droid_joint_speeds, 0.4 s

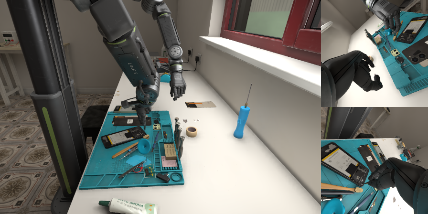R joints 49 53 -113 88 125 -24 -115, 300 -218 821, 11 2 -99, -32 95 -2, 1, tips 12 30 105, 19 40 105, 5 47 106, -8 35 52, -18 33 47. L joints 66 0 -135 58 156 -13 -76, 434 -70 845, -6 0 -100, -13 99 1, 14, tips 14 -21 91, 14 -59 92, 5 -37 63, -8 -33 55, -18 -33 50. Torso joints 928. Base. Camera 324 -808 1180, 6 89 -45, 100 -6 2

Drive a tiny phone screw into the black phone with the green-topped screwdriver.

[-0.01, 0.08, -0.17, 0.22, 0.09, 0.76, 0.59, 1.00, 0.000, 0.000, 0.000, 0.000, 0.000, 0.000, 0.000, 0.000, 0.000, 0.000, 0.000, 0.000, 0.000, 0.000, 0.000, 0.00, 0.00, 0.00, 0.00, 0.00, 0.00, 0.00, 0.82, 0.000, 0.000, 0.000, 0.000, 0.000, 0.000, 0.000, 0.000, 0.000, 0.000, 0.000, 0.000, 0.000, 0.000, 0.000, 0.000, 0.000, 0.000, 0.000]
